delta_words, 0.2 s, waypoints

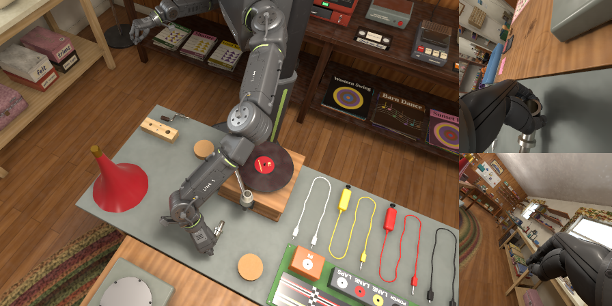R -384 839 1074, -51 79 -34, -65 -61 -45, 0, tips 12 36 103, 21 41 105, 4 41 104, -9 35 51, -18 34 46. L -47 948 239, 20 95 22, -40 -12 91, 14, tips 15 -25 103, 19 -47 103, 5 -55 104, -8 -34 51, -17 -33 46. Base. Camera 989, 3 85 52, 100 -3 0

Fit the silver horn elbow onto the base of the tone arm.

R right 0t499501499i500501500m500500500r500500500l500500500 L up 26 tipaway 0 close 14t499479493i499508498m499512496r500500498l500500498 B500500500
